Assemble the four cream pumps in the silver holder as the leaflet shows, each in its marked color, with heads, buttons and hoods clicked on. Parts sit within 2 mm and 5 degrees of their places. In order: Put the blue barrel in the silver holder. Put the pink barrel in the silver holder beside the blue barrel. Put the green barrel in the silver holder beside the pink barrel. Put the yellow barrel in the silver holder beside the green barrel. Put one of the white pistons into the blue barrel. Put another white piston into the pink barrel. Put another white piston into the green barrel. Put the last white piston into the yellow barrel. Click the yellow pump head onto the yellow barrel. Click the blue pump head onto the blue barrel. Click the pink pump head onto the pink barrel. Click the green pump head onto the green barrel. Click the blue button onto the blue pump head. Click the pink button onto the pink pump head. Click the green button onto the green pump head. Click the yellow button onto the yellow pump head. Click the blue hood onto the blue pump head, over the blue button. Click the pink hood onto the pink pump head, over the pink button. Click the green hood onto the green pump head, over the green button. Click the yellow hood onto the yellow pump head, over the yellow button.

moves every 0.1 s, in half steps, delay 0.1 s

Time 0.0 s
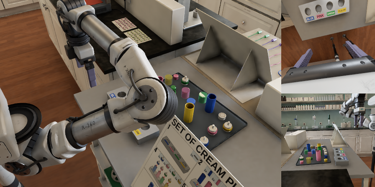C542 R447631420500600501548501412110e499595349

hold
R500502500
Re502494499
Re504488499
Re506480498
Re507478500
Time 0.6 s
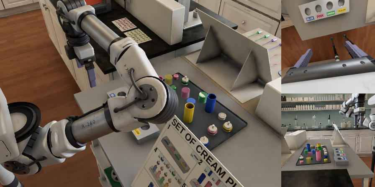C542 R447631420500600501548500412110e500593349

Re507478500
R500500500e506480498
Re504482499
R500498500
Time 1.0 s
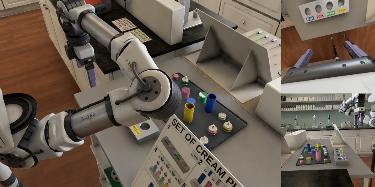C542 R447631421500600501548500412110e501588349

Re503494501
hold
hold
hold
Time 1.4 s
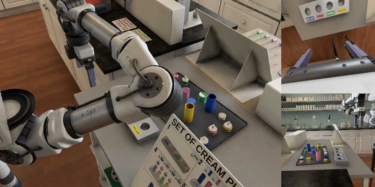C542 R447631420500600501548501412110e501588349

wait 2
B501502500
B502507500
B504513500
B505518500
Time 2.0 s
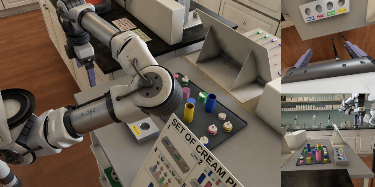C542 R447631423500600501548501412110e501588351

B507523500
B509528500
B510533500
B511537500
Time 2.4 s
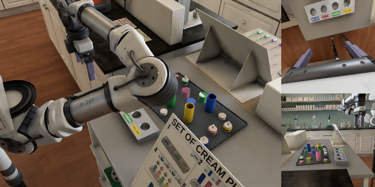C542 R445631434500600501548501412110e499588362

B512540500
B513543500
B514544500
B514546500
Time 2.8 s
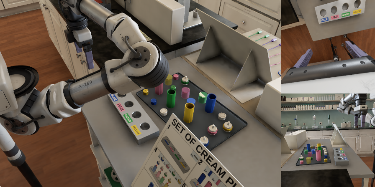C542 R442631449500600501548501412110e495588380

B514546500
B514546500
B514545500
B514544500
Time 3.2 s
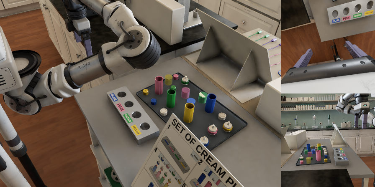C542 R437631470500600501548501412110e491588398

B513542500
B512539500
B511535500
B510531500
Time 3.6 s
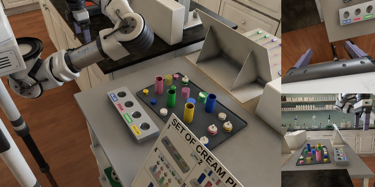C542 R434631485500600501548500412110e488588415

B508527500
B506522500
B505516500
B503510500
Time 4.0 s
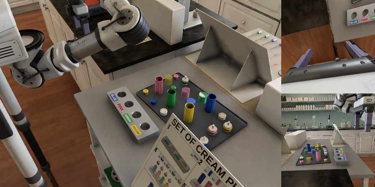C542 R432631495500600501548500412110e486588424

B502505500
hold
hold
hold
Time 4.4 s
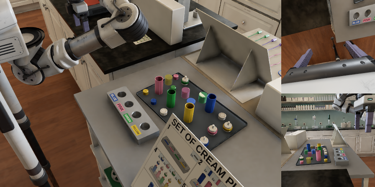C542 R432631497500600501548501412110e486588426

R511500495
R524500489500502500500
R547500480500504500500
R567500471500508500500
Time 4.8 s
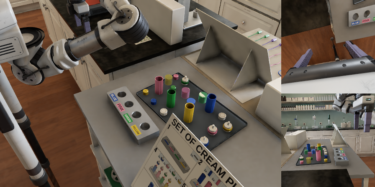C542 R435631496500600501548501412110e487590421

R588500462500510500500
R602500454500510500460e496532413
R607500451500510500460e479506403
R610500452499510498460e474500409
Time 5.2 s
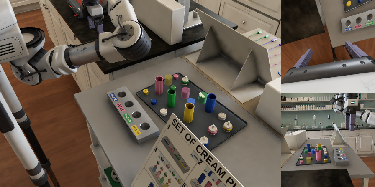C542 R453631488500600501542501409110e486595404

R607500451497510499500e469492419
R608500453498510501500e469492429
R610500452500510500460e474498440
R608500453501510497468
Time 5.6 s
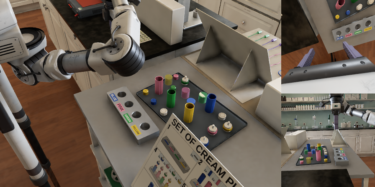C542 R475631478499600500535500406079e480595389

R608500453499512498500e481500462
R608500453499512498500e476484468
R610500452499510498500e481488476
R608500453500510500500e494504487
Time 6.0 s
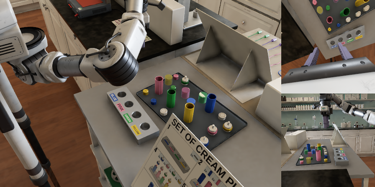C542 R497631469500600500528500404054e476594383

R609500454500510500500
R609502454499510498500
R609508454501510497500
R608516456501510497500
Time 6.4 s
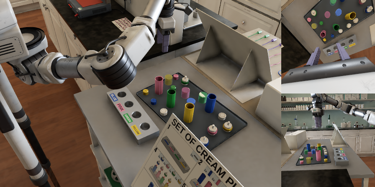C542 R519631459499600500521500402054e477596383

R602534457500510500500
R597552461499510498500
R590566465499510498500
R587574467499508498500
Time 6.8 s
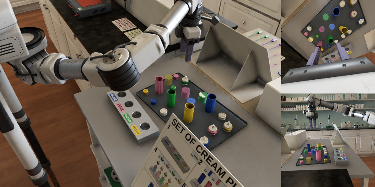C542 R539639450499600500514500401054e481602385

R584578467500508500500
R582580468502508499500
R573580472501506497500
R562578477501506497500
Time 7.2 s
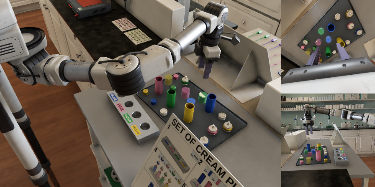C542 R556654443499600500509500400054e485610390

R540562487
R521540495
R508518502499500498500
hold
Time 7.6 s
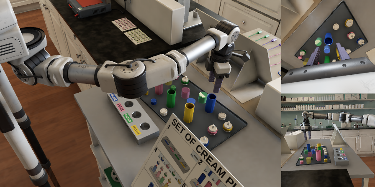C542 R563665440500600500507500400054e487615393

hold
hold
hold
R499508498
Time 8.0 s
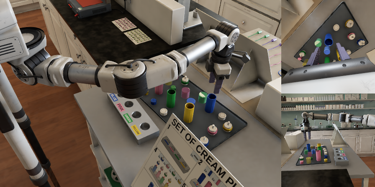C542 R564665440500600500507500400054e487615393

R498518497
R498532497
R500540500
R500536500
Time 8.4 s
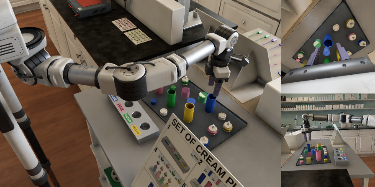C542 R563670439500600500507500400054e486617392

R500524500
R500510500
R500504500
hold
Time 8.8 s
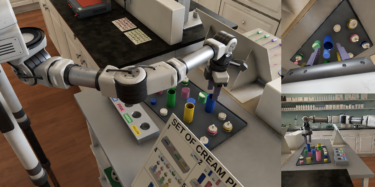C542 R563674439500600500507500400054e486619392

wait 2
R502522499
R501542497
R499550498
R500538500500500500471
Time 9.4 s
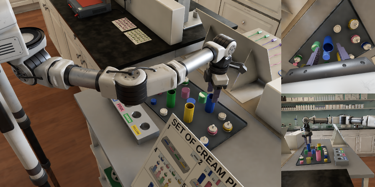C542 R563679439500600500507500400054e486622391

R500526500
R500516500
hold
hold
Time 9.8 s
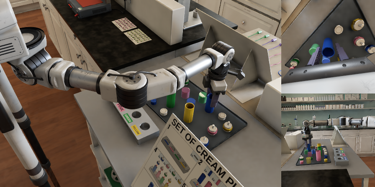C542 R563684439500600500507500400036e486624391

R500500500500500500490
R500500500500500500490
R500500500500500500490
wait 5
R494484502
R485464503
R466434506
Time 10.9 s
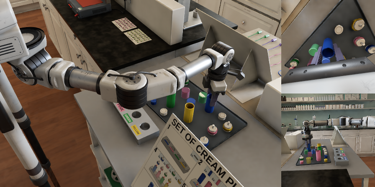C542 R563682439500600500507500400035e486622390

R449416511
R431410516
R419418516
R404440519
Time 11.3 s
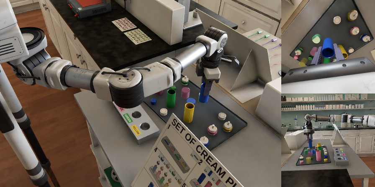C542 R552666442501600500507500400035e481614382

R395460523
R386480525
R384492526
R384500526
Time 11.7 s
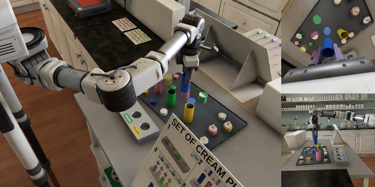C542 R531659446501600500507500400035e475610373

R383500527
R382500525
R382500525
R383500527
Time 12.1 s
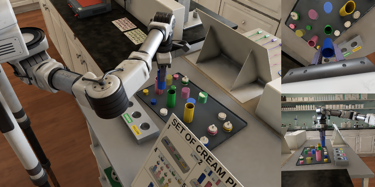C542 R504659452501600500507500400035e471609368

R384502526
R387514526
R392528523
R408546522
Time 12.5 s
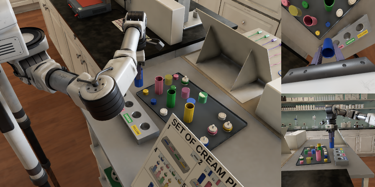C542 R485661456501600500507500400035e469608367

R429558517
R455552512
R477534506
R492514503
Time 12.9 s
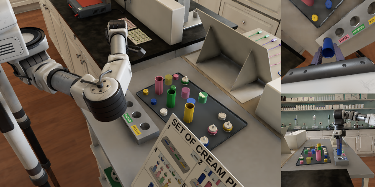C542 R472671459500600500507500400035e471611368

hold
R500500500
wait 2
R498514504
R497528507
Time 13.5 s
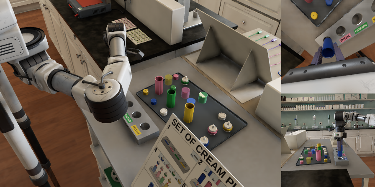C542 R471672459500600500507500400035e472612369

R497532507
R499526503
R500522500
R500522500
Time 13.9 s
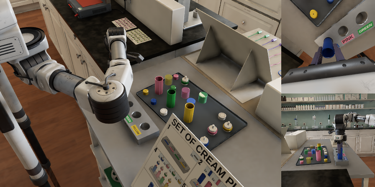C542 R471678460500600500507500400035e473614370

R500522500
R500520500
R500516500
R500512500
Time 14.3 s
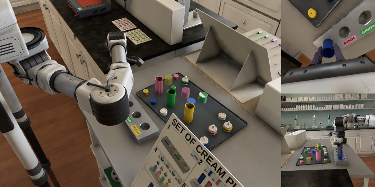C542 R471682460500600500507500400035e473616370

hold
R500504500
hold
hold
R500500500
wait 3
R500500500500500500514
hold
hold
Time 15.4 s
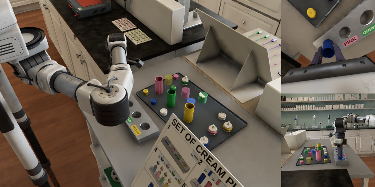C542 R471683460500600500507500400035e473616370

hold
hold
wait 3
R500488500
R500472500
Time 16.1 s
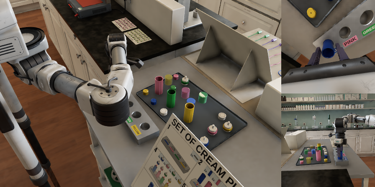C542 R471683460500600500507500400049e473616370

R503452501
R508440502500500500505
R522452504
R540474509
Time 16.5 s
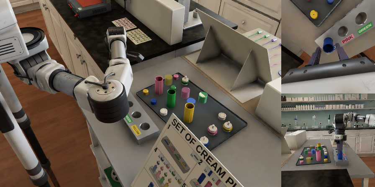C542 R472673460500600500507500400049e472611370

R563492515
R584498520
R598502523
R603502524
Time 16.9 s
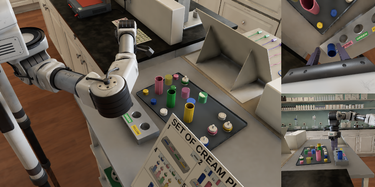C542 R486671463499600500507500400054e476611374

R603500524
R596500524
R581504520
R561508514
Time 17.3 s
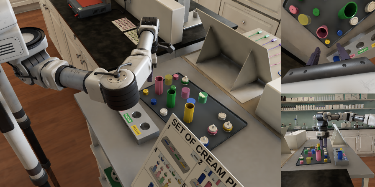C542 R506671468499600500507500400054e481612382

R537514508
R518516505
R506512501
hold
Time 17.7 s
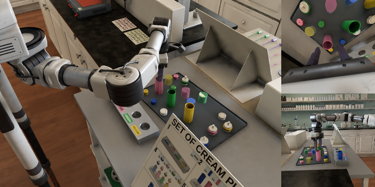C542 R513674470500600500507500400054e482614384

hold
hold
hold
R501522502
R499544503
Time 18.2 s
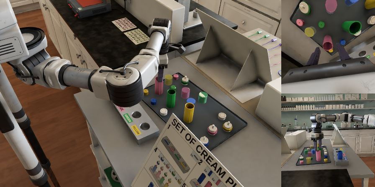C542 R513675470500600500507500400054e483614384

R499550503
R498538501500500500471
R500524500
R500516500
